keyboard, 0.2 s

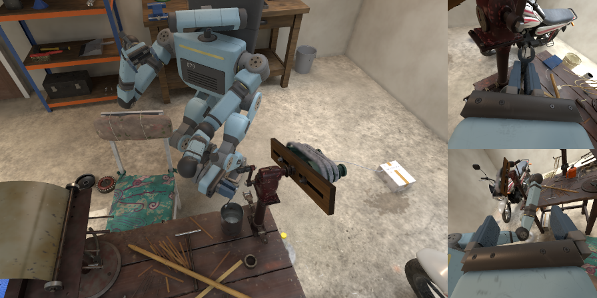R -333 559 1036, 53 7 -84, -82 27 -50, 94. L 29 732 495, 86 16 -48, -48 -3 -88, 10. Camera 1731, 0 73 69, 100 0 0

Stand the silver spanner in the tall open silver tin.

L> d1 s1 i2 e1 x10
